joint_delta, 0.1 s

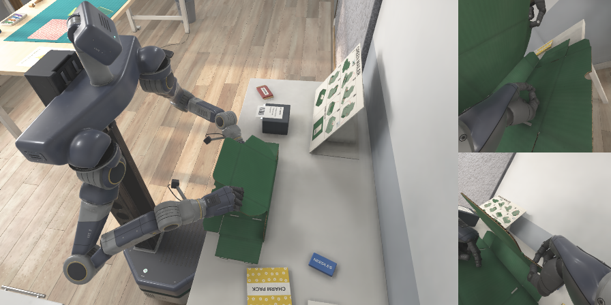R joints 101 39 -105 128 56 -37 -7, 433 -127 135, 45 42 -79, 71 37 60, 0, tips 20 40 107, 19 55 107, 6 45 63, -10 43 56, -22 42 51. L joints 87 35 -110 112 55 -46 -27, 411 79 -11, 19 -25 -95, -60 73 -31, 0, tips 33 -78 95, 29 -110 121, 6 -40 64, -10 -37 59, -22 -37 55. Torso joints 519. Base. Camera 592 -654 973, -20 64 -74, 97 21 -8

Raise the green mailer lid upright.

R409478589490448421567500t500515490i502488494m500499500r500500500l500500500 L474497512486472471516500t500501501i498521506m500500500r500500500l500500500 T499 B500500500
